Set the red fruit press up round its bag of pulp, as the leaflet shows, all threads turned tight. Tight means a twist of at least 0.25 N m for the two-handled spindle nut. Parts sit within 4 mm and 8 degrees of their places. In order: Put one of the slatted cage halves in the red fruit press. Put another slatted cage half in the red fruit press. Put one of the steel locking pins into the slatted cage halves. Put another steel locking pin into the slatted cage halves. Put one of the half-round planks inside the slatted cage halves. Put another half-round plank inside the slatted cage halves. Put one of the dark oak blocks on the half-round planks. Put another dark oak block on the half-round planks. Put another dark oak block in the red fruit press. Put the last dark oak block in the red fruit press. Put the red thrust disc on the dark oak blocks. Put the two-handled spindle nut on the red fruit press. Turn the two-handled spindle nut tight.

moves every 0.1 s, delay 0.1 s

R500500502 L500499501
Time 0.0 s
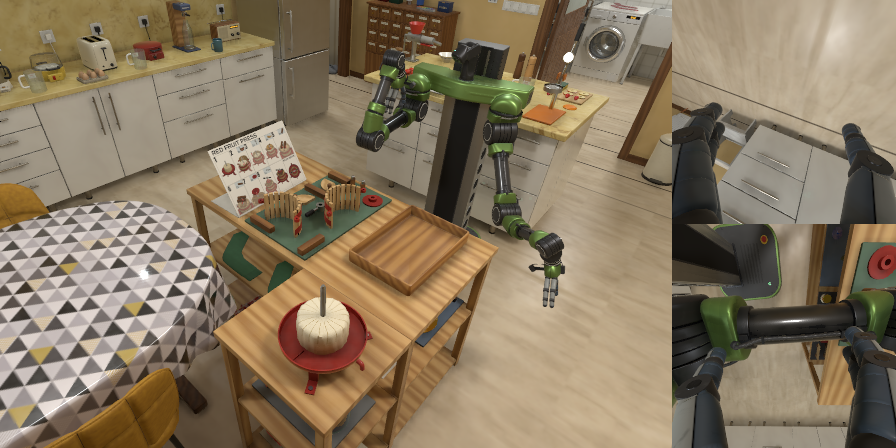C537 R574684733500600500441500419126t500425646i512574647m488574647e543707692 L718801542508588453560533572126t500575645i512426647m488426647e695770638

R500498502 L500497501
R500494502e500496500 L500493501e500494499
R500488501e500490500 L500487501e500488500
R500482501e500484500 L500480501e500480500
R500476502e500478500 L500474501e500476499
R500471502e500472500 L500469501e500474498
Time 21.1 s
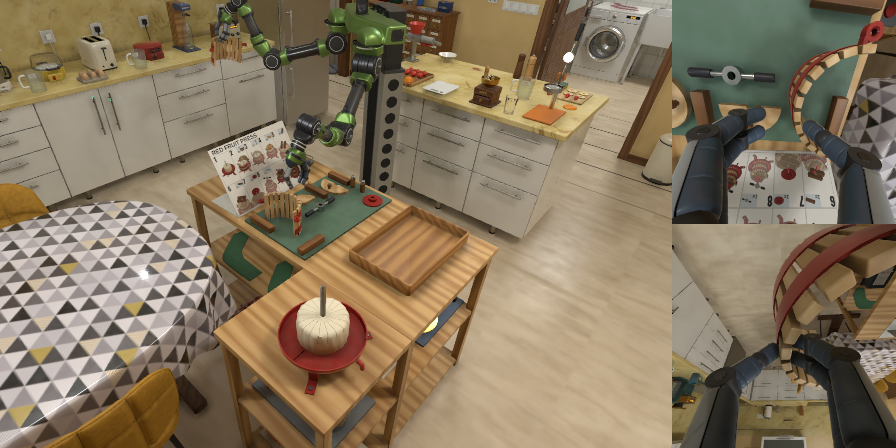C537 R343651875468589469575504434006t500488645i512510646m488511646e416678880 L463722616499600499433499426040t500529645i512472646m488472646e508703700

L497499493
hold
hold
Ri500478488 L501499501
hold
hold
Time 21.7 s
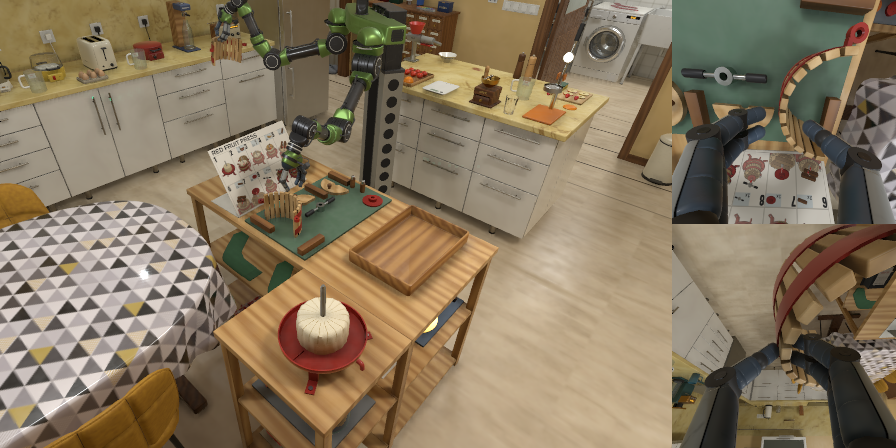C537 R343651875468589469575504434006t500488645i512510646m488511646e416678880 L462722613500600500433500426040t500529645i512472646m488472646e507701698

hold
hold
L500498501
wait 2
L501509501t500495500i500505500m500505500
L501519502
L502526502t500495500
L501526502t500495500i500504500m500504500
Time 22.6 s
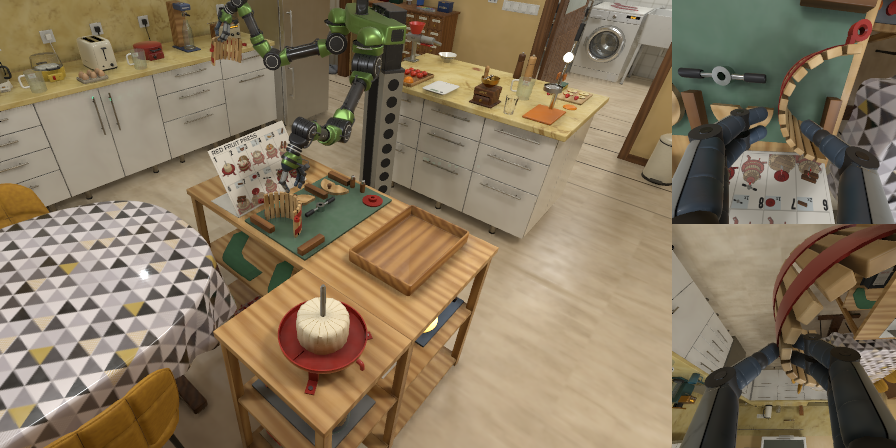C537 R343651875468589469575504434006t500488645i512510646m488511646e416678880 L462726613500600500433500426032t500525645i512476646m488476646e508703700

L501524502t500495500i500504500m500504500
L501520501t500495500i500504500m500504500
L501515501t500495500i500504500m500504500
L501511501t500495500i500504500m500504500
Lt500495500i500504500m500504500
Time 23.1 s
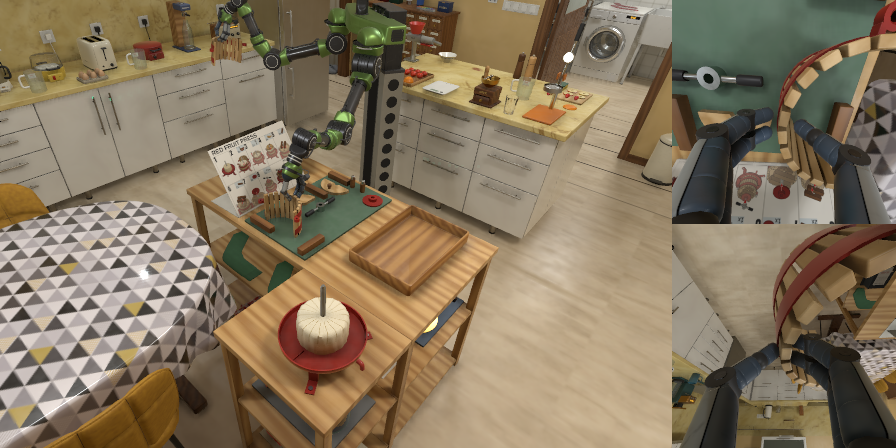C537 R343651875468589469575504434006t500488645i512510646m488511646e416678879 L462736614500600500433500426020t500518645i512481646m488481646e509706702

L501501501t500495500i500504500m500504500
Lt500495500i500504500m500504500
Lt500495500i500504500m500504500
Lt500495500i500504500m500504500
Lt500497500i500504500m500504500
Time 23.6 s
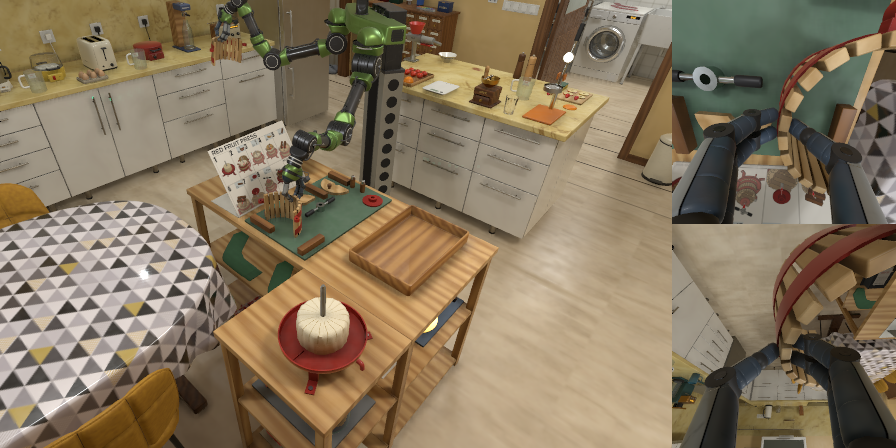C537 R343651875468589469575504434006t500488645i512510646m488511646e416678879 L462737614500600500433500426007t500511646i512487646m488487646e509706702

Lt500500499i500499500m500502500
Lt500490495i500507497m500507497
Lt500480489i500515493m500514493
R503500501 L501497500t500473484i500521490m500520490
R508506502499499500500 L501487501t500475485
R514515504499498501500 L501474501t500476486
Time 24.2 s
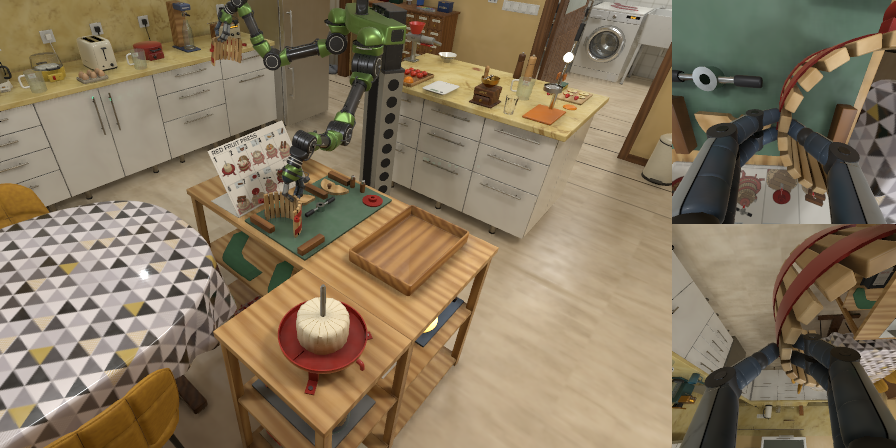C537 R344652875468589469575504434006t500488645i512510646m488511646e416679880 L462737614500600500433501426002t500508644i512489646m488489646e509706702

R522524506498497503500 L502460504i500519491
R528532507498497505500 L504450508500501501500
R533539508498496505500 L508444516500503501500
R536543508498495504500 L511441523500506502500
R536543508498495502500 L514442530499508502500
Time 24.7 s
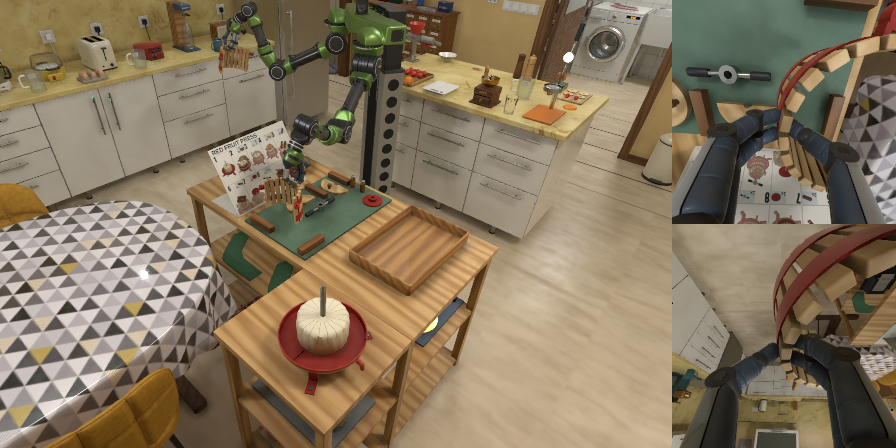C537 R355666877463586465578508438006t500488645i512510646m488511646e425698883 L464716618499600500431500428002t500509644i512489646m488489646e508703699

R534541507497495500500 L515442533498508502500
R529535507498496500500 L516442535494508504500
R524528505498496500500 L516442535490508506500
R517519504 L517443536487509507500
R512513503499498500500 L517443537486509507500
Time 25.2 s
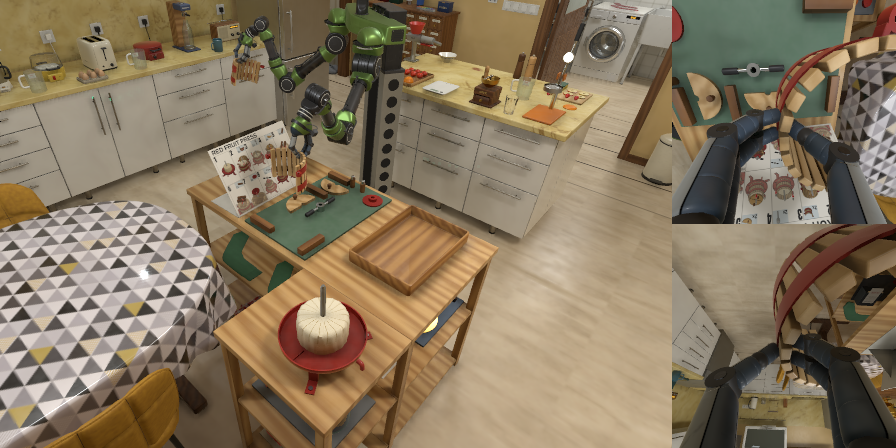C537 R367682879464585461582508443006t500488645i512510646m488511646e437714886 L470691632492599489423487438002t500509644i512489646m488489646e510705700

R507506503 L514445540486510507500
R504502502 L509448544486510508500
L501456550486512508500
R501499501 L494464555486513508500
L485476559488514508500
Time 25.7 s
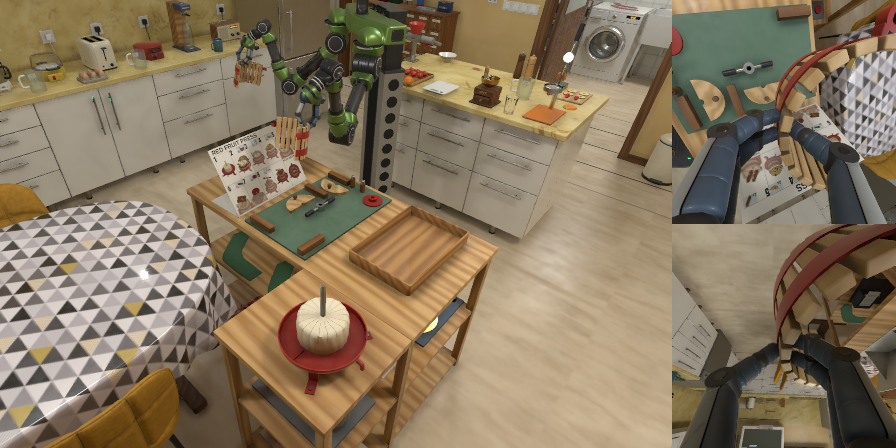C537 R369684879465585460582508443006t500488645i512510646m488511646e439716886 L472670651478593470417466457002t500509644i512489646m488489646e511706701

L479485561490514508500
L474491561492515508500
L472494561494515507500
L471494561496515507500
L471495560497515506500
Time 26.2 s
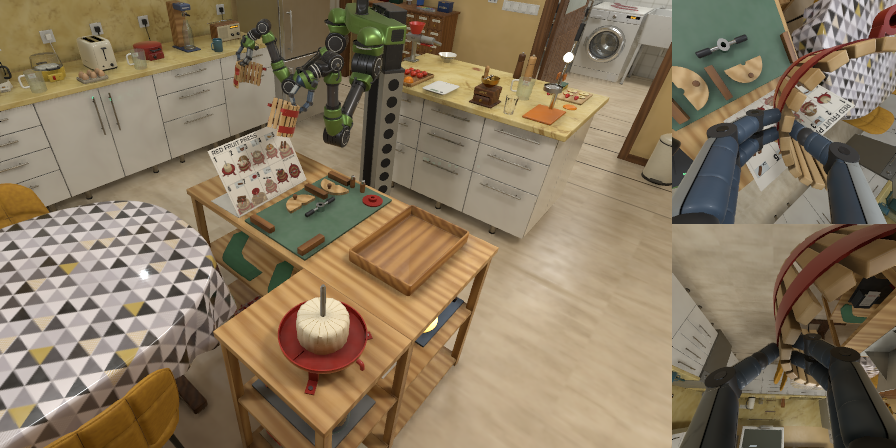C537 R369684879465585460582508443006t500488645i512510646m488511646e439716886 L461666678461586466414453480002t500509645i512489646m488489646e504712709

L467495558497515506500
L464495555498515507500
L464494555499514505500
L466494556501514503500
L466495555502514502500
